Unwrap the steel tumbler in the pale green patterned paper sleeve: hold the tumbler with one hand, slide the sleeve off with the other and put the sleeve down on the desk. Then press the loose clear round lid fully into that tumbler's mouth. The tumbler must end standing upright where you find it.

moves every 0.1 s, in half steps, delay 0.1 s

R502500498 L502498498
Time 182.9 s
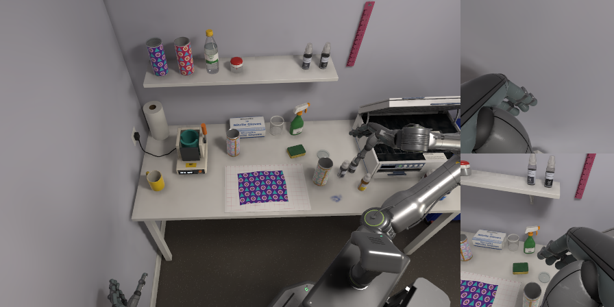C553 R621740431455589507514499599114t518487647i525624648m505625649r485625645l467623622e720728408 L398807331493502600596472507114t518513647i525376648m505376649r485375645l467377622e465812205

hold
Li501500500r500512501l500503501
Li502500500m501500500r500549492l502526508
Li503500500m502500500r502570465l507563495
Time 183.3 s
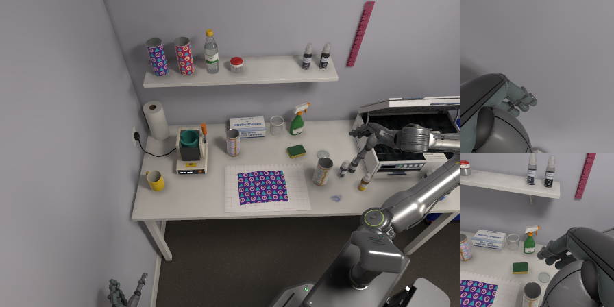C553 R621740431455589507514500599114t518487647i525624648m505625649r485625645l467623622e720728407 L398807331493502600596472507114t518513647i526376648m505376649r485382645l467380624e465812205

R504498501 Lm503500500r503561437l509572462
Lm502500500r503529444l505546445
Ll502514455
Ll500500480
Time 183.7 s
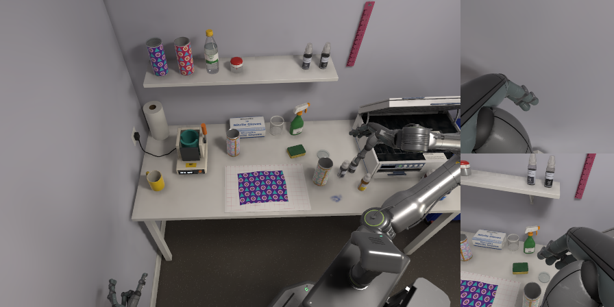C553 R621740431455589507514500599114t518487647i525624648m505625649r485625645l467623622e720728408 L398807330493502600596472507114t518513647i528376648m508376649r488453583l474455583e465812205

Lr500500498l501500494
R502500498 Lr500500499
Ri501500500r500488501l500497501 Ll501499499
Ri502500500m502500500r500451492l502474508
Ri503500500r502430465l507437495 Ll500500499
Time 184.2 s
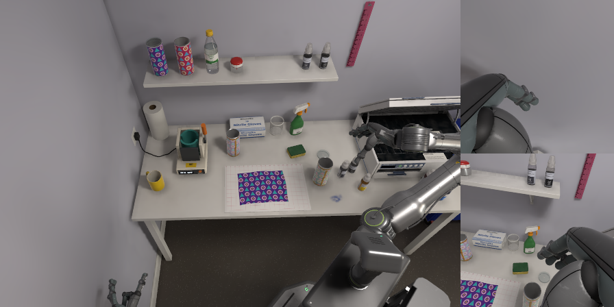C553 R621740431455589507514500599114t518487647i525624648m505625649r485623645l467622623e720728408 L398807330493502600596472507114t518513647i528376648m508376649r488452579l475454572e465812205

Rm502500500r503439437l509428462
Rr503471444l505454445
Rm501500500l502486455
Rl500500480
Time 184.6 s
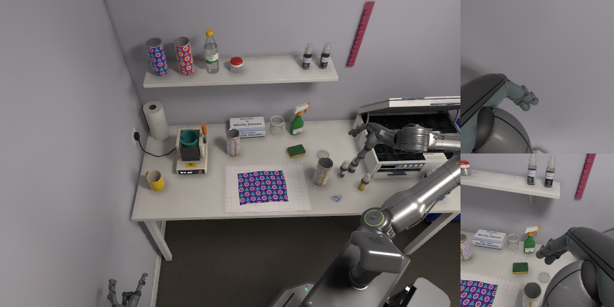C553 R621740431455589507514500599114t518487647i528624648m507625649r488547588l475545592e720728408 L398807330493502600596472507114t518513647i528376648m508376649r488453579l474454571e465812205

Rr500500498l501500494
R502496500r500500499 L502494500
R502490498l501501499e500492502 L502488500e500494502
R504482499e499484504 L502480500e500484502
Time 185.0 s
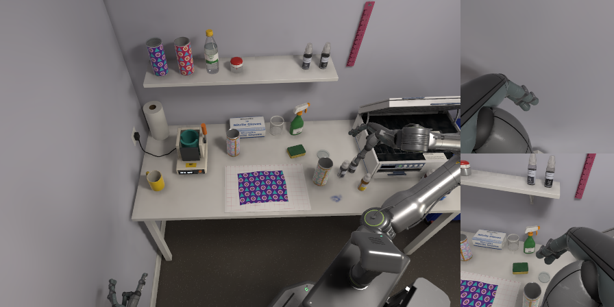C553 R621740431455589507514500599114t518487647i528624648m508625649r488547579l475546572e720727407 L398807331493502600596472507114t518513647i528376648m508376649r488453579l474454571e465812205

R504472499l500500499e499474506 L502470498e500474502
R504462501e499462504 L502460498e500464500
R502450500e501450496 L502450498e500454500
R502442498e502440486 L504440499e498444500
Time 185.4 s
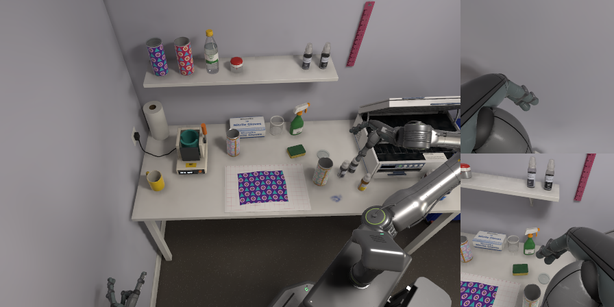C553 R621736431455589507514500599114t518487647i528624648m508625649r488547579l475546571e720724408 L398802331493502600596472507114t518513647i528376648m508376649r488453579l474454571e465808205

R502436498e503436478 L504436499e498440500
R502438498e502438482 L502436498e498440500
R504442499e501444492 L502440498e498446502
R502448500e500448500 L502444500e500450502
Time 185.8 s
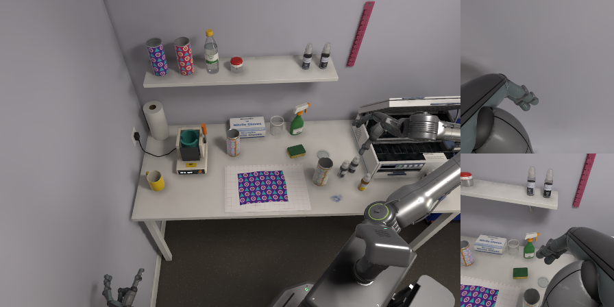C553 R621725431455589507514500599114t518487647i528624648m508625649r488547579l474546571e720713405 L398792331493502600596472507114t518513647i528376648m508376649r488453579l474454571e465798205

R502448500e500448500 L502446500e500452502
R502446500e500446500 L502444500e500450502
R504444499e500446500 L502444498e500448500
R504448499e499448504 L502446498e500450500
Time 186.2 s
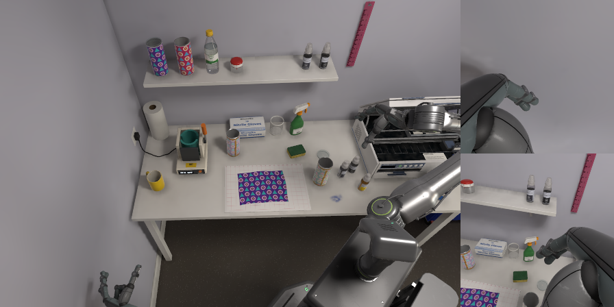C553 R621716431455589507514500599114t518487647i528624648m508625649r488547579l474546571e720704404 L398783331493502600596472507114t518513647i528376648m508376649r488453579l474454571e465788205

R504450499e499450506 L502448498e500452500
R502448498e500448500 L502446498e500450502
R502448500e500448502 L502446500e500450502
R502446498e500446498 L502444498e500448502
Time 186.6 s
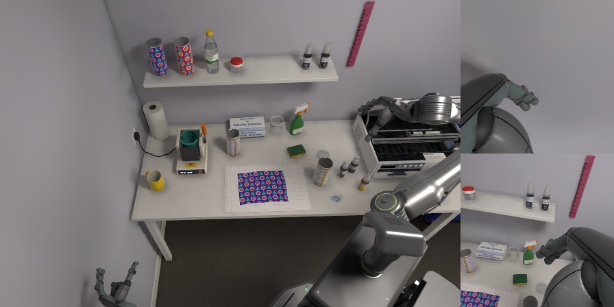C553 R621707431455589507514500599114t518487647i528624648m508625649r488547579l474546571e720695404 L398774331493502600596472507114t518513647i528376648m508376649r488453579l474454571e465779205

R502448498e499448504 L504446499e500452502
R504446499e500446502 L504444499e500448500
R504446499e500446500 L504444499e500448502
R504448501e500448502 L502446500e500450502
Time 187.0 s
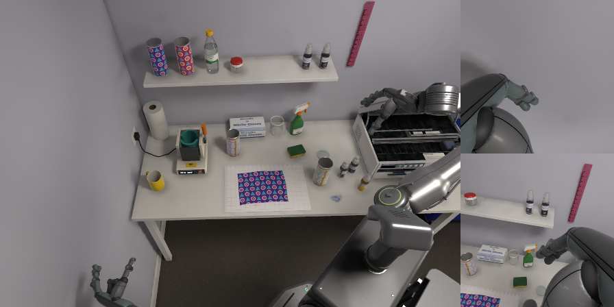C553 R621698431455589507514500599114t518487647i528624648m508625649r488547579l474546571e720685404 L398765331493502600596472507114t518513647i528376648m508376649r488453579l474454571e465770205

R502448500e500448500 L502446498e500450502
R502448500e500448500 L502446498e500452502
R502446498e500448500 L502446498e500450502
R504446499e500446500 L502444498e500450502
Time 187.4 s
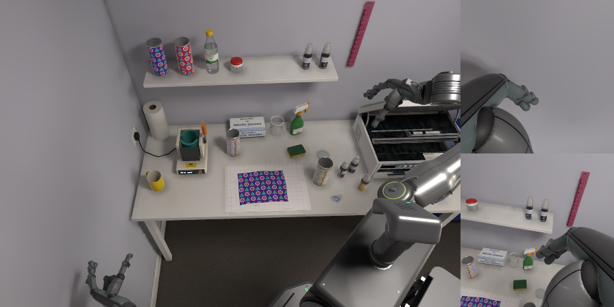C553 R621689431455589507514500599114t518487647i528624648m508625649r488547579l474546571e720676404 L398756331493502600596472507114t518513647i528376648m508376649r488453579l474454571e465761205

R504446499e500446500 L502444498e500450502
R504448499e500448502 L504444499e500450502
R504448499e500448502 L504446501e500452502
R502448498e500448502 L504446501e500452502
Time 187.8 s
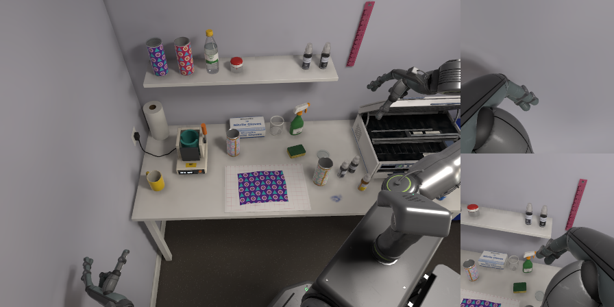C553 R621680431455589507514500599114t518487647i528624648m508625649r488547579l474546571e720667404 L398746330493502600596472507114t518513647i528376648m508376649r488453579l474454571e465752205

R502450500e499450506 L502448498e500454502
R502454500e498454514 L502452498e502458502
R504462499e496464528 L502460498e504466503
R504472499e497474522 L502470498e502476502
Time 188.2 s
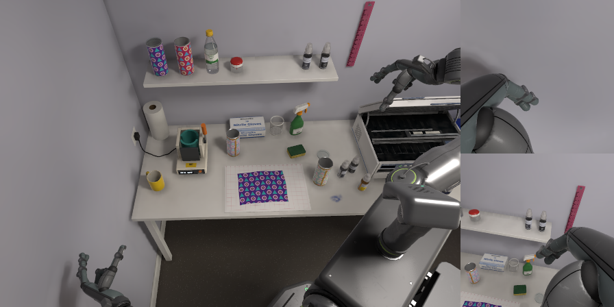C553 R620671431455589507514500599114t518487647i528624648m508625649r488547579l474546571e720659405 L398738331493502600596472507114t518513647i528376648m508376649r488453579l474454571e465743205

R504482499e498484512 L504482501
Re500492500 L504490499
hold
hold
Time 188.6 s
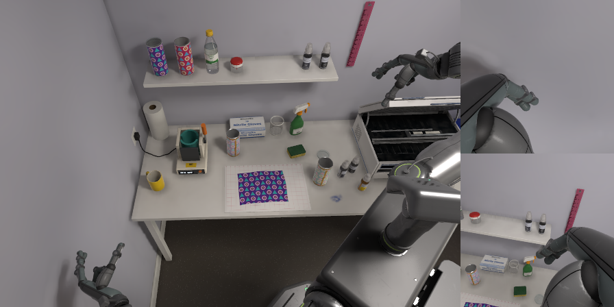C553 R621668431454589507514500599114t518487647i528624648m508625649r488547579l474546571e720655408 L398735331493502600596472507114t518513647i528376648m508376649r488453579l474454571e465740205

L502496498
hold
hold
hold
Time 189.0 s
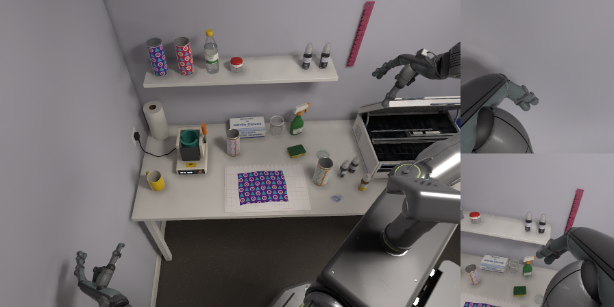C553 R621668431455589507514500599114t518487647i528624648m508625649r488547579l474546571e720655408 L398734331493502600596472507114t518513647i528376648m508376649r488453579l474454571e465740205

R502500502
R499502510
R491506519
R486510530
R478516543502498500500
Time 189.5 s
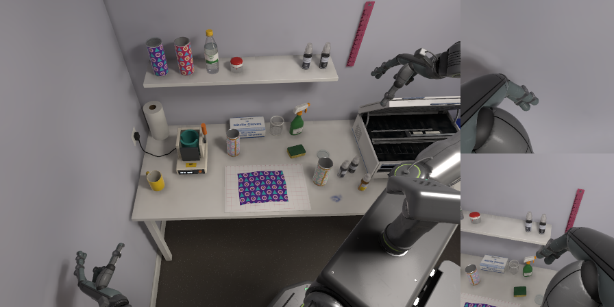C553 R620668432455589507514500599114t518487647i528624648m508625649r488547579l474546571e719655409 L398734330493502600596472507114t518513647i528376648m508376649r488453579l474454571e465740205

R471522553
R465530564502498502500
R462538570
R457546575503498505500
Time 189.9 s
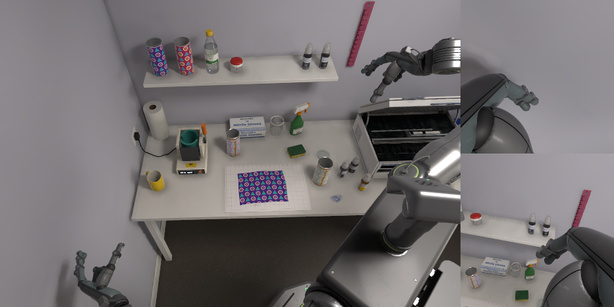C553 R614672441455589507513499599114t518487647i528624648m508625649r488547579l474546571e715657417 L398734331493502600596472507114t518513647i528376648m508376649r488453579l474454571e465740205

R455554579e466536570
R453562580503498505500e469540564
R455570579501500504500e472542557
R457574575501500506500e471560567
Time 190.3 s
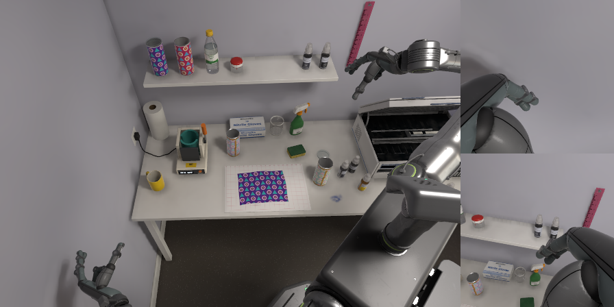C553 R606681455453588507512499599114t518487647i528624648m508625649r488547579l474546571e709663431 L398734331493502600596472507114t518513647i528376648m508376649r488453579l474454571e465740205

R460580573501500508500e471570567
R464586570501502508500
R467588562501502508500
R474586555501502508500
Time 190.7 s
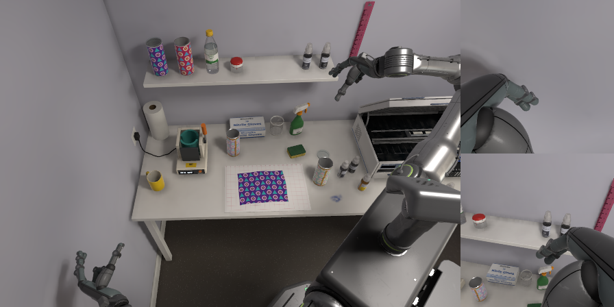C553 R598694467449586506511500599114t518487647i528624648m508625649r488547579l474546571e704675442 L398734331493502600596472507114t518513647i528376648m508376649r488453579l474454571e465739205

R480582546501502508500
R485576538501502508500
R488568531501502506500
R493558525501504506500
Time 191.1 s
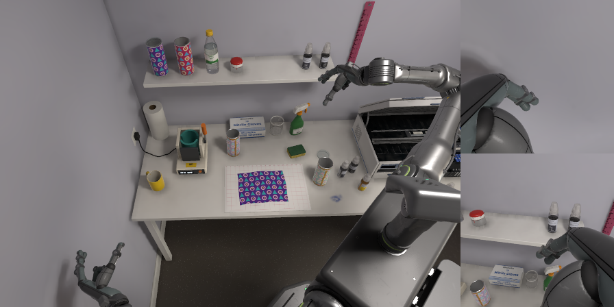C553 R592709476446584506512501599114t518487647i528624648m508625649r488547579l474546571e702686448 L398734331493502600596472507114t518513647i528376648m508376649r488453579l474454571e465739205

R495548520
R498536514499502504500
R501522506
R504510503
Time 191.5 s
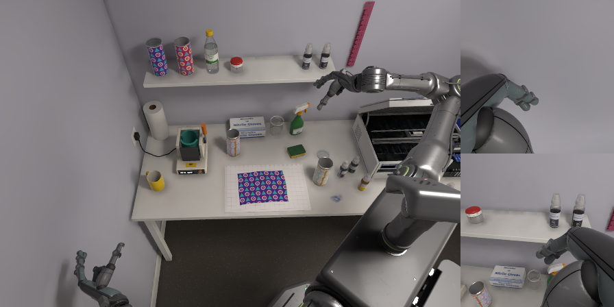C553 R590718480443582507513501599114t518487647i528624648m508625649r488547579l474546571e701696451 L398734331493502600596472507114t518513647i528376648m508376649r488453579l474454571e465739205

hold
hold
hold
hold
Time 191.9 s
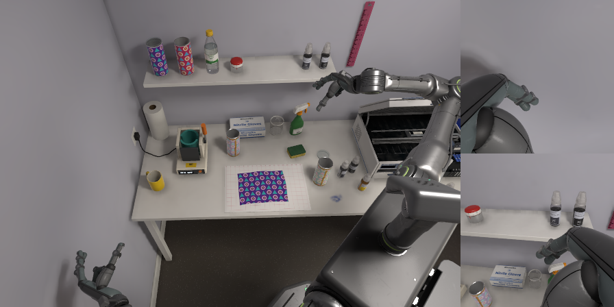C553 R590719481443582507513501599114t518487647i528624648m508625649r488547579l474546571e701697451 L398734331493502600596472507114t518513647i528376648m508376649r488453579l474454571e465739205

hold
hold
R507498495
hold
R506498497
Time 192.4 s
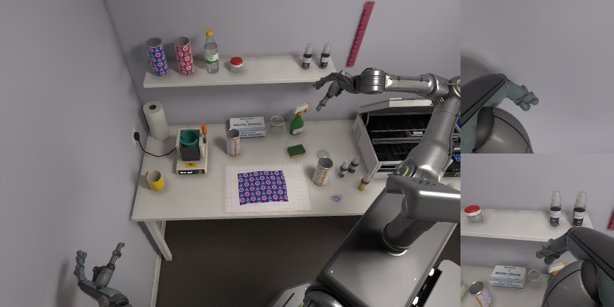C553 R590719481443582507513501599114t518487647i528624648m508625649r488547579l474546571e701697451 L398734331493502600596472507114t518513647i528376648m508376649r488453579l474454571e465739205

hold
hold
R504502501i500499500
R504516503500502502500t500504501i500496501m500496500
R503536508499504504500t500506501i500495501m500497500r500500499
